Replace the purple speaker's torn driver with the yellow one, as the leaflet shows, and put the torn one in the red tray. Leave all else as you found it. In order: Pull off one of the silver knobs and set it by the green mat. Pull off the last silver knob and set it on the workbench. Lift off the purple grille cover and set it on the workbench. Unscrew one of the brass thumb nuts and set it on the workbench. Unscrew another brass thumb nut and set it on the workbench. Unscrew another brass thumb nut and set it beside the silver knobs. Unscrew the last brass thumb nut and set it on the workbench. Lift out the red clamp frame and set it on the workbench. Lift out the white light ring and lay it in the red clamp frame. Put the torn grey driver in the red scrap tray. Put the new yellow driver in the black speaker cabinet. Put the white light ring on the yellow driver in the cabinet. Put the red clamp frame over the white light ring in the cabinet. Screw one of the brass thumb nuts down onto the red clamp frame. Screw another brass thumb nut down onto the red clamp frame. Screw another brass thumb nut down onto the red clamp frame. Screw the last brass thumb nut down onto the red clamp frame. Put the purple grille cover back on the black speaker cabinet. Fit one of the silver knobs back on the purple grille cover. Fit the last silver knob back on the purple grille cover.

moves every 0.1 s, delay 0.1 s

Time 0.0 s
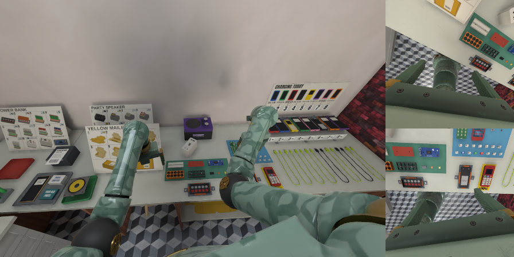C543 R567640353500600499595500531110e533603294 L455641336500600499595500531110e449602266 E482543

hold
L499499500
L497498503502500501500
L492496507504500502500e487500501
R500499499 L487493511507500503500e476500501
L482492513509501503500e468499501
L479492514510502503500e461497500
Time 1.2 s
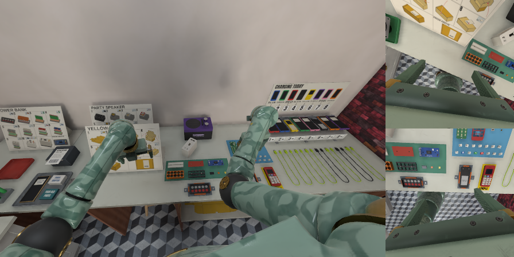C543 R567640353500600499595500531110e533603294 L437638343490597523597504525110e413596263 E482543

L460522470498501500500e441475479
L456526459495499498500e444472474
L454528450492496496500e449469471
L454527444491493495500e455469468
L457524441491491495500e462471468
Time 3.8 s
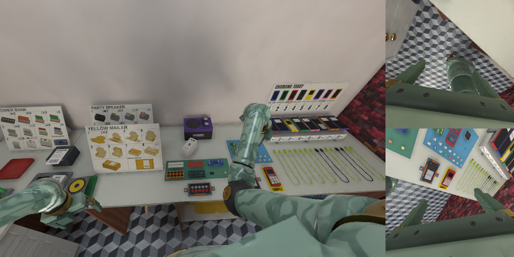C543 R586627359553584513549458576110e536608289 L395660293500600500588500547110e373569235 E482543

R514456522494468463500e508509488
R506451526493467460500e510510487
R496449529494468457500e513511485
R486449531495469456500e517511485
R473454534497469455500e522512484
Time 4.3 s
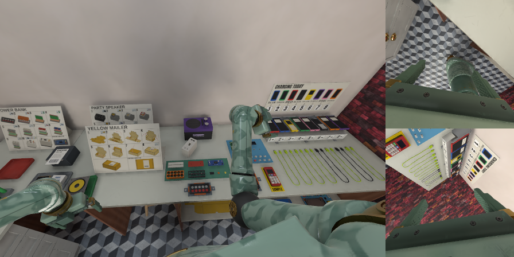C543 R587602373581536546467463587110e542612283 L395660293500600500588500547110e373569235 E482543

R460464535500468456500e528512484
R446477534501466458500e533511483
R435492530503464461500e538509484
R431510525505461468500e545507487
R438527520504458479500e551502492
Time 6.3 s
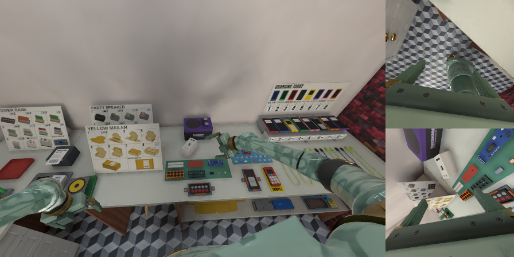C543 R528657371439573531564569465110e601588299 L395660293500600500588500547110e373569235 E482543

R529512488516455468500e502478517
R534509490513457471500e503479514
R538506492510459474500e503480512
R540504494507463477500e503481510
R540501495505466479500e503482509
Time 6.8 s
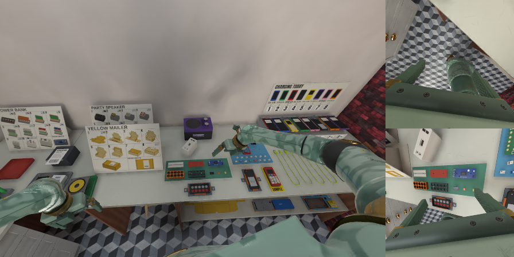C543 R546662365465593512587528540110e602578306 L395660293500600500588500547110e373569235 E482543

R539499496503468481500e503484507
R537498496502471483500e503486506
R534497498500475485500e502488505
R530496498499479487500e502490504
R526496498499482489500e502491503
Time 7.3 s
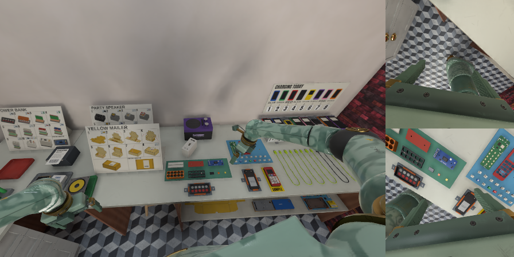C543 R566661363492600502558503581110e604571308 L395660293500600500588500547110e373569235 E482543

R521496498499486492500e502492502
R517497499499490494500
R511498499499493496500
R505498499
R501499500500499499500
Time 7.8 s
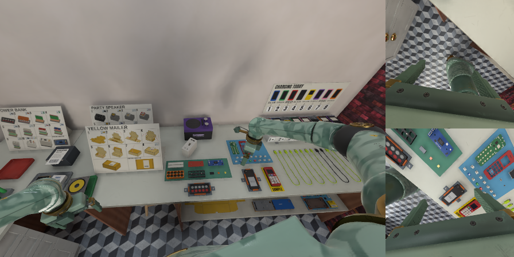C543 R573660363499600500546500589110e605568309 L395660293500600500588500547110e373569235 E482543

hold
hold
hold
B502499505
B506497515
R500500500 B511494529
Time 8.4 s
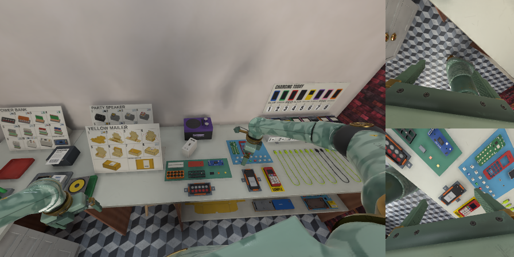C543 R573660363500600500546500589110e604569311 L395660293500600500588500547110e372569235 E482543

B517491542
B521489553
B525488563
B528487569
B529486572
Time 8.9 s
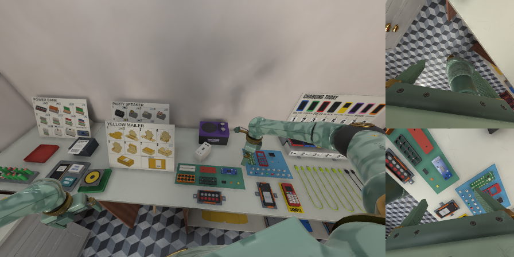C543 R572660363500600500546500589110e603569313 L395660293500600500588500547110e372569233 E482543

B528486572
B528487570
B526488564
B522489555
B517491543
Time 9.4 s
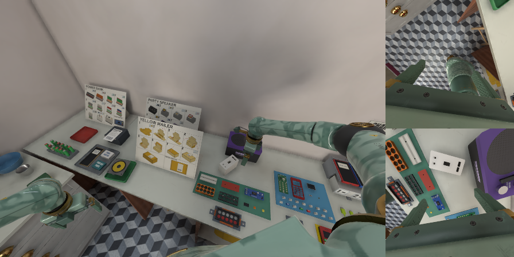C543 R573661362500600500546500589110e604569311 L395660293500600500588500547110e373569233 E482543

R501499498500500500500 B512494531
R501499498 B506497516
hold
hold
hold
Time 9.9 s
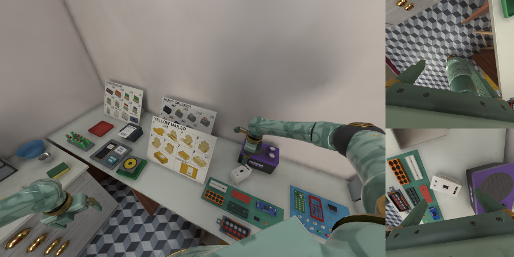C543 R573660363500600500546500589110e605569309 L396660293500600500588500547110e373569235 E482543

hold
L500500500
hold
hold
hold
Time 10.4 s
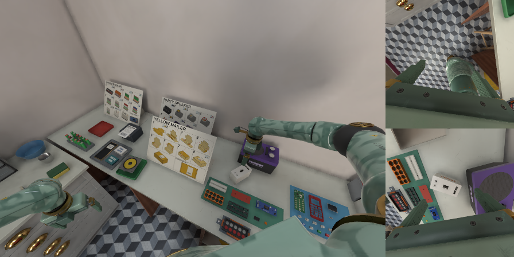C543 R573660363500600500546500589110e605569309 L395660293500600500588500547110e373569235 E482543

L500500500
R500499500 L500502500
Re502502500 L500503500e500505499
L500504499e500508498
Re503503499 L500505499e500509498
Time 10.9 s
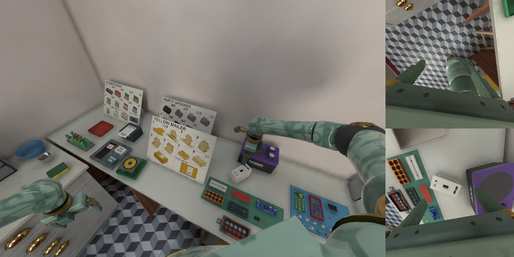C543 R573659362500600500546500589110e606568308 L395660293500600500588500547110e373570234 E482543

Re503503499 L500506500e500509499
Re504504499 L500509500e500510499
Re504505499 L500510500e500511499
Re504505499 L500511500e500512499
Re505506499 L500511499e500514499
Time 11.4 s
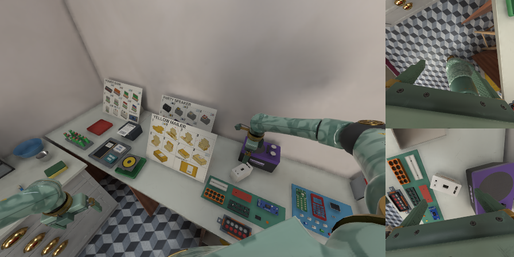C543 R573654362500600500546500589110e608566308 L396661293500600500588500547110e373571233 E482543

Re505507499 L500513499e500515499
Re505507499 L500514500e500516499
R500499500e505508499 L501515500e500517500
R500499499e506509499 L501516499e499518499
Re506510499 L500517500e499519499
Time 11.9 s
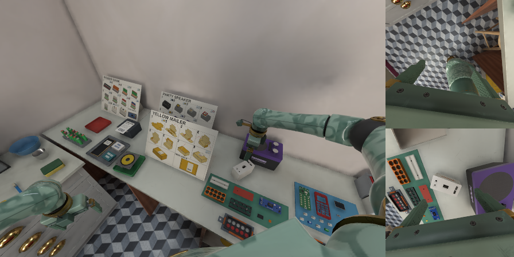C543 R573646362500600500546500589110e611562306 L396660292500600500588500547110e373571232 E482543

Re506511499 L500518500e499520500
Re505511499 L500518500e499520500
Re505512499 L500519500e500521499
Re505512498 L500521500e500522500
Re505512499 L500522499e499522500
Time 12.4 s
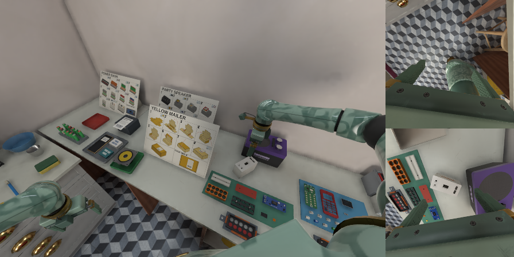C543 R573636360500600500546500589110e614557304 L396661291500600500588500547110e373572231 E482543

R500500499e505513499 L500522499e499523500
Re505514499 L500522500e499524500
Re504514499 L500523500e499524500
Re504514499 L500523499e499524500
Re504514499 L500523500e499523500
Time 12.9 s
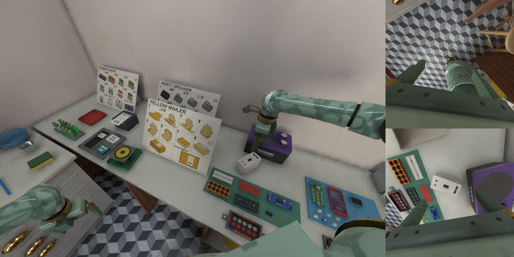C543 R574624358500600500546500589110e617553301 L397661288500600500588500547110e373573229 E482543

Re504515499 L500524500e499524501
Re503515500 L500524500e499524501
Re503515500 L500522499e498523500
Re503515500 L500522499e498523500
R500500499e503516500 L500522499e498523500
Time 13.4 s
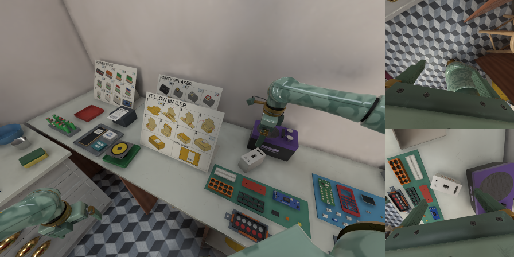C543 R575612355500600500546500589110e620549298 L398662286500600500588500547110e373574226 E482543

Re502516500 L500521500e498523501
Re502516501 L500522500e498523501
Re502517501 L501522500e498523501
Re502517501 L501521500e498523501
R500500499e501516502 L500520500e498522501
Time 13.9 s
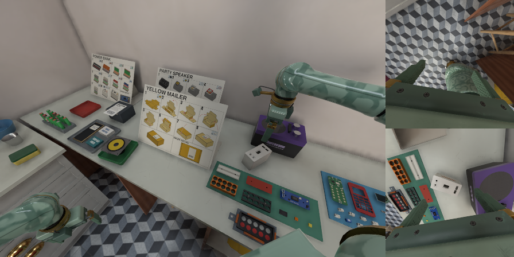C543 R576601352500600500546500589110e622546295 L399662282500600500588500547110e373574223 E482543

Re501516502 L499520500e498521501
Re501516502 L500520499e498521501
Re501516503 L500521499e498521501
Re500516503 L500520500e498521501
Re500515503 L500520500e498521501
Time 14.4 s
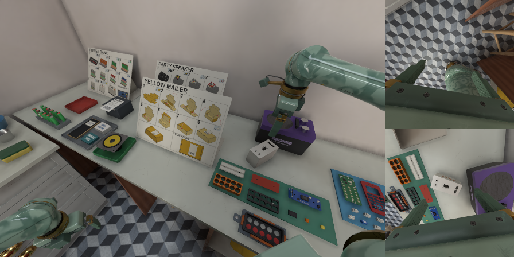C543 R577590348500600500546500589110e624543293 L400662278500600500588500547110e373574220 E482543

R500500499e500515503 L500519499e497520501
Re500517504 L500519499e497520501
Re499517504 L500518500e497520501
R500501500e499516505 L500517500e497520501
Re499516505 L500516500e496519501
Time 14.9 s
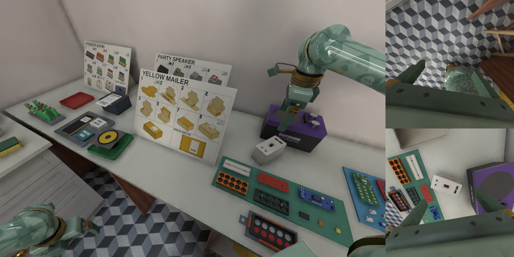C543 R579579344500600500546500589110e625541290 L401661274500600500588500547110e373574216 E482543

Re499515505 L501515500e496517501
Re499513504 L500514500e498515501
R500500499e499511504 L500512499e499513501
Re499509503 L500512499e499513501
R500501500e499509503 L500511500e499512501
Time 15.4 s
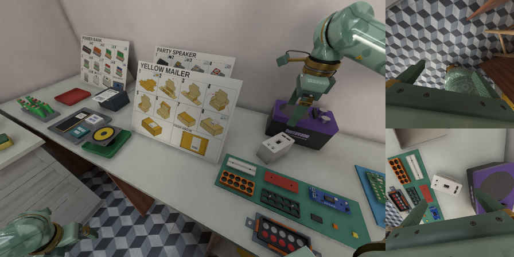C543 R580570340500600500546500589110e626539288 L403660270500600500588500547110e373573212 E482543

Re499508503 L500509500e499510501
Re499507503 L500508500e499509500
L500507500e499508500
L500505500e499507500
L500504499e500505500
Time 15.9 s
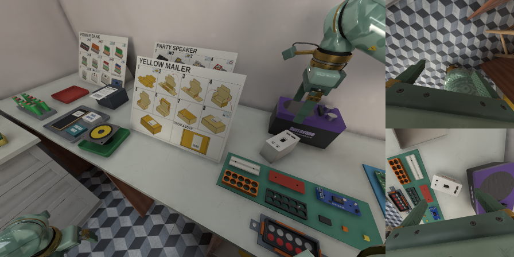C543 R581566338500600500546500589110e626538287 L403659268500600500588500547110e373573210 E482543

R500501499 L500503499e500504499
hold
hold
hold
hold
E491497
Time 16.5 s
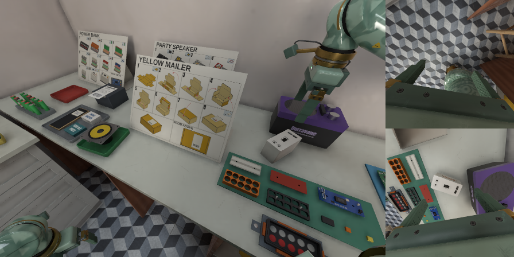C543 R581566337500600500546500589110e626538287 L404659268500600500588500547110e373573210 E482543

E468488
E437477
E414468
E409467
E429474
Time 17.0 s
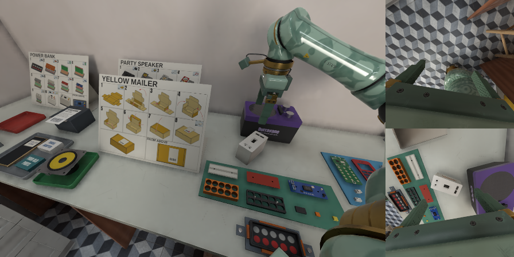C537 R545568355500600500517500599110e604540321 L397661236500600500570500571110e386576171 E464537

hold
hold
hold
hold
hold
hold
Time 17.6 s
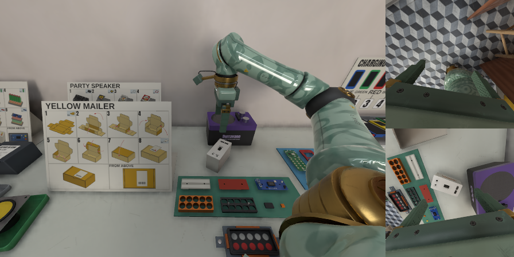C534 R526569360500600500503500600110e589541335 L397662220500600500559500581110e395577155 E456534

hold
R512502510500499500460
R524505520500499500460
R535508529500499500460
R539509533500499500465
R541509534
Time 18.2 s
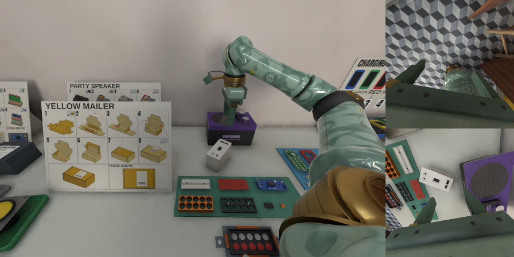C534 R539572371500600499501501600042e595543331 L397662220500600500559500581110e395577155 E456534

R541509535501499500500
R541509534501499500500
R538509532
R532507527501499500500
R524505521
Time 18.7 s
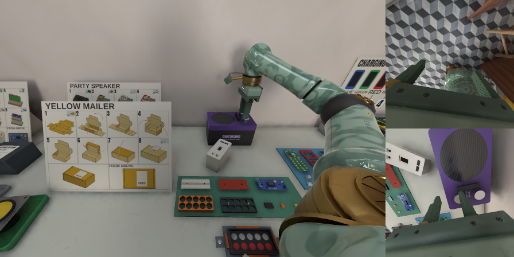C534 R560577389499600499499501600042e597543330 L397662220500600500559500581110e395577154 E456534

R514503511
R505501504
hold
hold
hold
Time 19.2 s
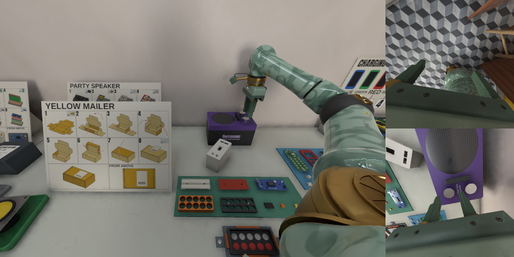C534 R562578391500600500499500600042e597544330 L397662220500600500559500581110e395577155 E456534

hold
R500499500
R500498500
hold
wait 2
R499509499
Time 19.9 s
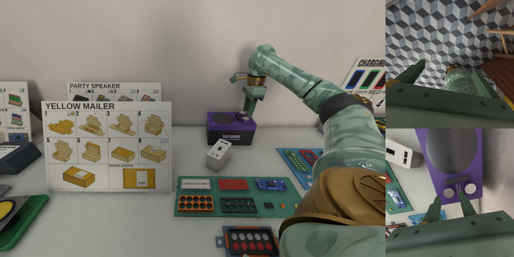C534 R562577391500600500499500600042e597543330 L397662220500600500559500581110e395577155 E456534

R499517498
R500520498
R500517499
R500510499
R500503499500500500500
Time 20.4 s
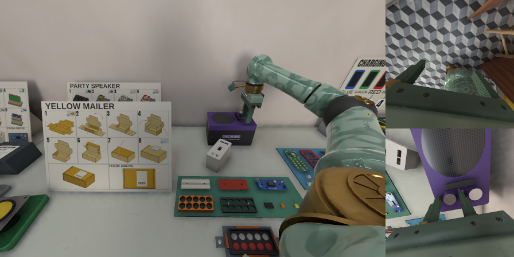C534 R562586390500600500499500600042e598544329 L397662220500600500559500581110e395577155 E456534

R500500499
R500500500500500500460
R500500500500500500460
R500499500500500500460
hold
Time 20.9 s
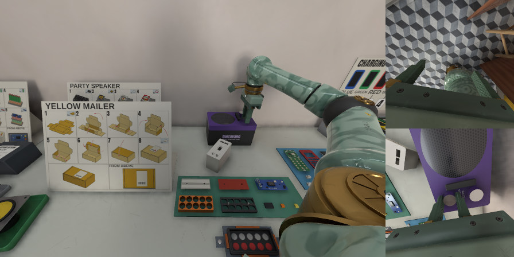C534 R562586390500600500499500600027e598544329 L397662220500600500559500581110e395577155 E456534

hold
R500497500
R500494500
R500491500
R500492499
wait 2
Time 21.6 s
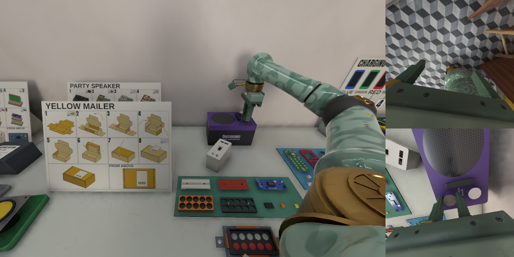C534 R562583390500600500499500600027e598544329 L397662220500600500559500581110e395577155 E456534

R500499500
hold
R500498500
R501493499
R501488497
R502488486
R504492472
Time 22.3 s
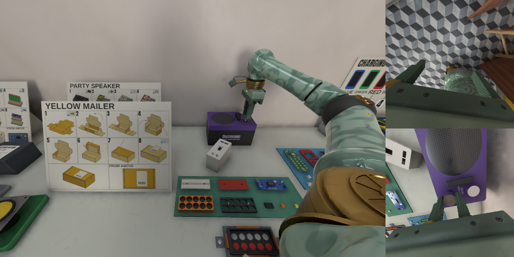C534 R562579388500600500499500600027e599544328 L397662220500600500559500581110e396577154 E456534

R506501458
R507510450e532501467
R507515447e531503463
R507516447e528503462
R507517446e525502461
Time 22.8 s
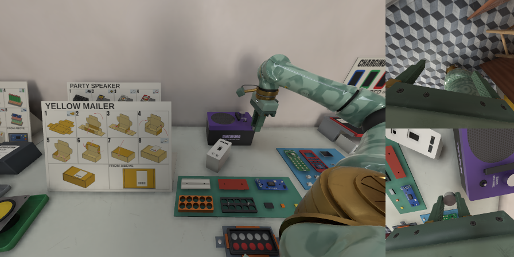C534 R565584364500600501499499600027e614544311 L397662220500600500559500581110e395577154 E456534

R506518448e521504463
R505523456
R504528468
R503533481
R501535491
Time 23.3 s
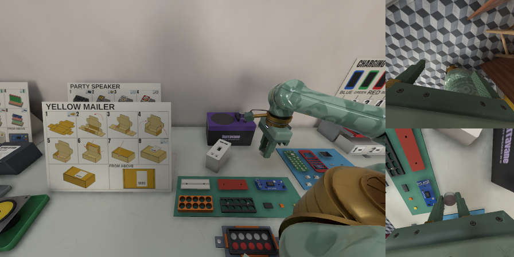C534 R567597344500600500499500600027e622547296 L397663220500600500559500581110e395577155 E456534

R500535496e500510497
R500533499e500513498
R500526500
R500518500
R500511499
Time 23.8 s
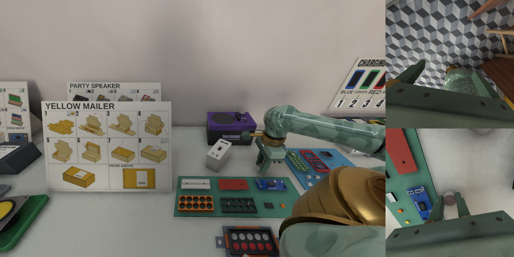C534 R568612343500600500499500600027e622551295 L397662220500600500559500581110e395577155 E456534

R500507499
hold
R501501500
hold
hold
R500500500
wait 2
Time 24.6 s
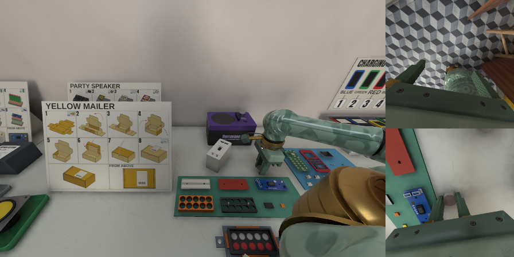C534 R567614343500600500499500600027e622551295 L397662220500600500559500581110e395577155 E456534

hold
R500500500500500500510
hold
hold
hold
R501497499
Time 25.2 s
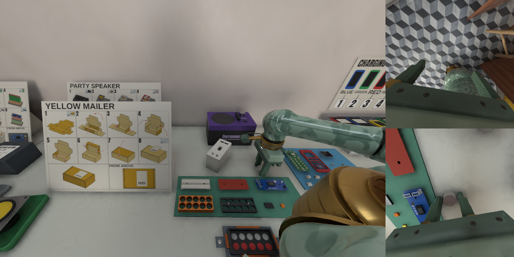C534 R567614343500600500499500600037e622551295 L397662220500600500559500581110e395577155 E456534

R501493500
R500487500
R500481500
R501474500
R501462502e499492502
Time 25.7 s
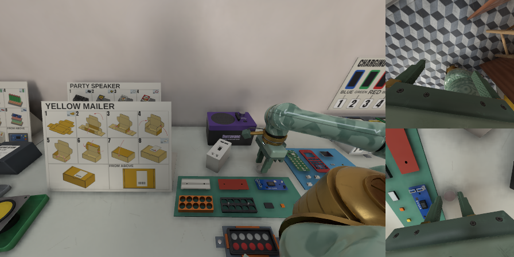C534 R568606344500600500499500600037e622549295 L397662220500600500559500581110e395577155 E456534

R499455509e497491509
R497457523e491489522
R497465537e485490533
R496474548e481494538
R495480553500501500505e476497541
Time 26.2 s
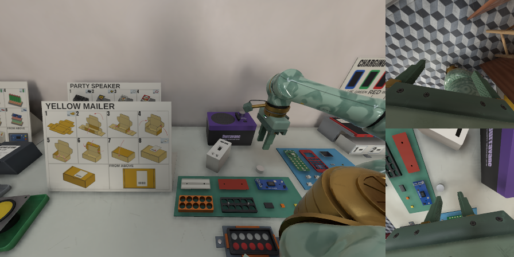C534 R566586358499600500499500600037e617544307 L397662220500600500559500581110e395577155 E456534

R495484554
R495485554
R494487555
R495490555
R495492555
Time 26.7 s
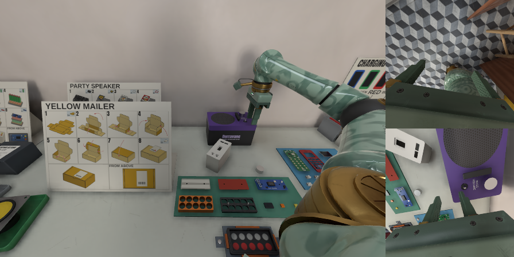C534 R564579386499600499500501600042e601544327 L397662220500600500559500581110e395577155 E456534

R495494550501501499500
R496497541
R498498528
R499499514
hold
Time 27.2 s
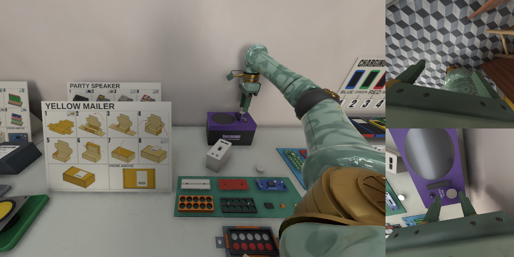C534 R562578404500600498500502600042e584543338 L397662220500600500559500581110e396577155 E456534

hold
R501499500
R501502500
R501510500501500500500
R501517500
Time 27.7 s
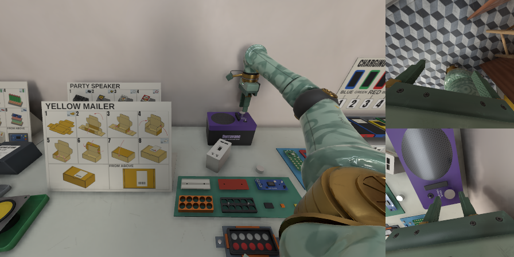C534 R562580404500600500500500600042e584543338 L397662220500600500559500581110e396577155 E456534

R501518500
R501514500
R501507499
R500502499
hold
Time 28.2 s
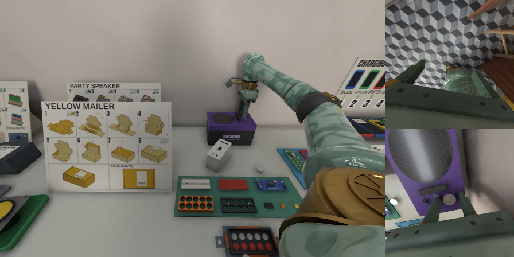C534 R562586404500600500500500600042e586545337 L397662220500600500559500581110e395577155 E456534

R500499500500500500460
R500499500500500500460
R500500500501500500460
R500500500501500500490
R500500500500500500490
R500498500500500500490
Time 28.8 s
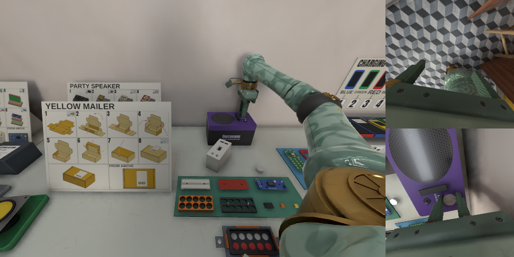C534 R562586404500600500500500600027e586545337 L397662220500600500559500581110e395577155 E456534

R500495500
R500492500
R500490500
R500494499
hold
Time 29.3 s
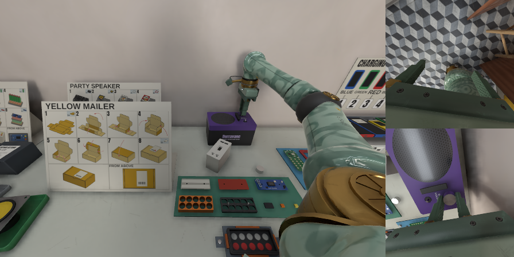C534 R562583405500600500500500600027e586545337 L397662220500600500559500581110e396577155 E456534

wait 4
R501500500
R501500499
hold
hold
hold
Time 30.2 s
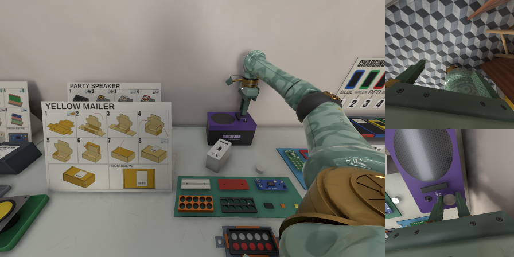C534 R562583404500600500500500600027e586545337 L397662220500600500559500581110e395577155 E456534

R500493500
R501487498
R506486486
R513490472
R519497460
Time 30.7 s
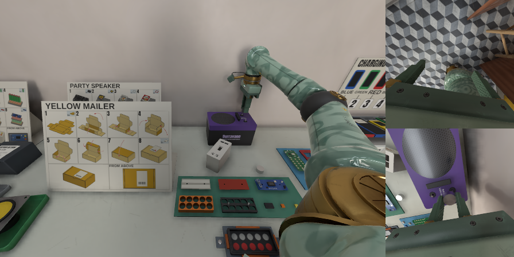C534 R565578399500600501500499600027e592544334 L397662220500600500559500581110e396577155 E456534

R521504452
R522508448
R522509448e539501458
R522511448
R522514449
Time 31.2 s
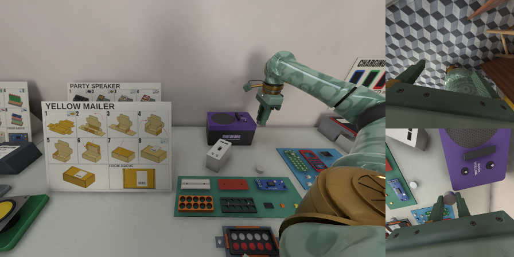C534 R575582373500600502500498600027e613544312 L397662220500600500559500581110e395577155 E456534

R522517450
R521520452e522507453
R517525461e516514460
R512529471
R507533483
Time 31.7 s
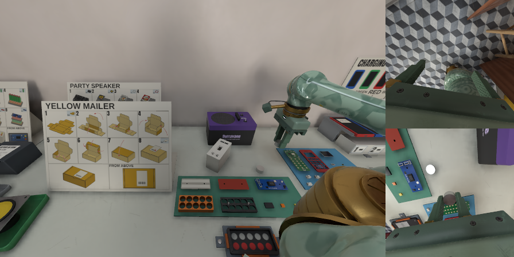C534 R585593352500600501500499600027e623548290 L397662220500600500559500581110e395577155 E456534

R504535492
R501536497e500518495
R500534499
R500527500
R501518500
